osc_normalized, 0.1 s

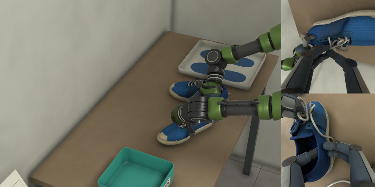R 497 37 44, 35 55 -76, 82 -57 -4, 1, tips 0 -17 128, 12 -2 125, -12 5 128. L 494 123 106, 15 -79 -59, 82 43 -37, 0, tips 0 5 145, 12 -5 147, -12 -2 146. Base. Camera 23 1438 1213, 37 -72 -59, -89 -45 -1

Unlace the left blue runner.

[0.000, 0.000, 0.000, 0.000, 0.000, 0.000, 1.00, 0.000, 0.000, 0.000, 0.000, 0.000, 0.000, 0.000, 0.000, 0.000, 0.000, -0.010, -0.002, 0.013, 0.016, 0.015, 1.00, 0.000, 0.000, 0.000, 0.000, 0.000, 0.000, 0.000, 0.000, 0.000, 0.000, 0.000, 0.000]
